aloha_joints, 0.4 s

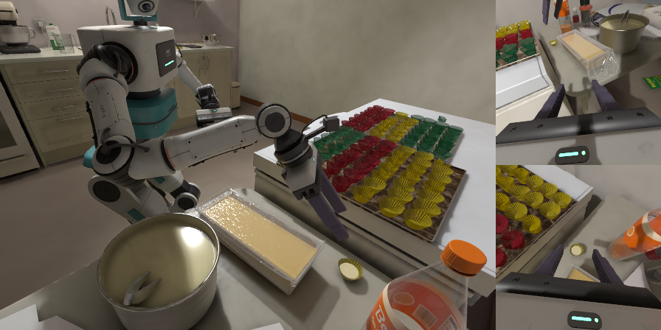R joints 42 55 -22 84 -134 73 22, 631 -514 163, 62 -17 -77, -26 -97 0, 72. L joints 35 19 -68 126 -155 61 20, 351 -149 122, 34 -77 -55, -91 -41 0, 68. Torso joints 286. Camera 425 -901 522, 1 86 -52, 100 1 5
[0.609, 0.332, -1.191, 2.195, -2.697, 1.065, 0.350, 0.53, 0.740, 0.962, -0.387, 1.458, -2.347, 1.279, 0.381, 0.56, 0.286]

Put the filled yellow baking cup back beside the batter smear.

done
